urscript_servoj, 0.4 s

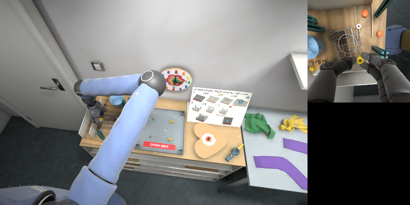R joints 100 24 -116 113 -68 0 6, 655 -58 176, -1 -2 -100, -99 16 0, 8, tips 0 -16 176, 15 15 178, -15 15 178. Torso joints 824. Base. Camera 131 -499 1312, 52 6 -85, 11 -99 0
servoj([1.7459, 0.4252, -2.0201, 1.9746, -1.1865, 0.0051, 0.1001])
rq_move(241)
set_thumb([0.000, -0.016, 0.176])
set_index([0.015, 0.015, 0.178])
set_middle([-0.015, 0.015, 0.178])
set_torso([0.824])
set_base([0.000, 0.000, 0.0000])

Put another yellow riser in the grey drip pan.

servoj([1.7633, 0.5949, -2.0851, 1.9396, -1.1629, 0.0022, -0.1088])
rq_move(255)
set_thumb([0.000, -0.006, 0.172])
set_index([0.015, 0.007, 0.175])
set_middle([-0.015, 0.007, 0.175])
